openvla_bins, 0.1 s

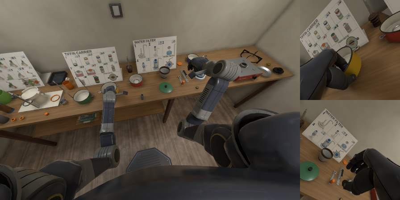R 245 -167 594, 4 21 98, -21 -95 22, 29, tips 15 25 125, 21 69 125, 4 69 125, -12 69 122, -28 71 109. L -289 -51 820, -11 28 95, 35 91 -23, 0, tips 17 -40 123, 16 -55 125, 5 -50 123, -12 -48 121, -27 -52 109. Base. Camera 744, 0 -54 -84

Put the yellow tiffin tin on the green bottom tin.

128 128 128 128 128 128 76 128 128 128 128 128 128 128 128 128 128 128 128 128 128 128 123 120 113 128 129 129 0 128 125 126 128 130 127 128 129 127 128 128 128 128 128 128 128 128 128
